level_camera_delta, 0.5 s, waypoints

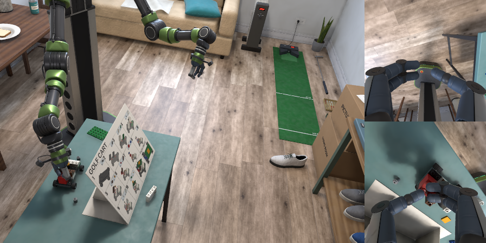R -385 1063 855, 0 100 -1, -64 1 76, 3, tips 0 -10 128, 12 10 130, -12 10 130. L 166 935 1488, 0 100 0, -52 0 -85, 20, tips 0 19 129, 12 -18 131, -12 -18 131. Base. Camera 1142, 7 64 76, 99 -10 0

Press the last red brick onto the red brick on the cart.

R499510503501500500505t500497504i500501502m500501502 L500500499500500500501t500500500i500500500m500500500 B500500500
